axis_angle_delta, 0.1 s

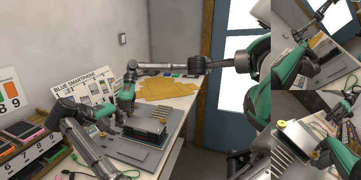R 565 10 108, 2 1 -100, -18 98 1, 18, tips 15 24 124, 15 70 125, 7 43 72, -10 40 65, -21 39 59. L 505 201 166, 0 -35 -94, 1 94 -35, 17, tips 15 -31 125, 23 -63 125, 6 -63 125, -10 -41 66, -21 -39 59. Base. Camera 198 558 494, 47 -79 -38, -87 -48 -9

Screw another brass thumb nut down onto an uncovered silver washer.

right position: -0.4 -0.9 0.0; rotation: -0.39 0.92 0.03 1.1; gripper: 1.9; thumb: 0.0 0.0 0.0; index: 0.0 0.0 0.0; middle: -0.1 0.0 0.2; ring: 0.0 0.0 0.1; little: 0.0 0.0 0.0
left position: 0.0 0.0 0.0; gripper: 1.7; thumb: 0.0 0.0 0.0; index: 0.0 0.0 0.0; middle: 0.0 0.1 0.0; ring: 0.0 0.1 -0.1; little: 0.0 0.0 0.0
base: 0.0 0.0 0.0
